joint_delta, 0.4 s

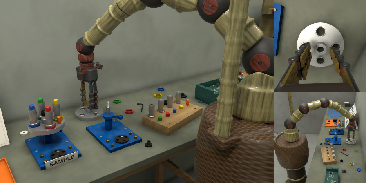R joints -32 48 22 60 0 50 -87, 656 396 64, 0 0 -100, 88 48 0, 47. Torso joints 268. Base. Camera -548 717 618, 84 -40 -37, -43 -90 1

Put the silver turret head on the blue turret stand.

R500515504493500487499500
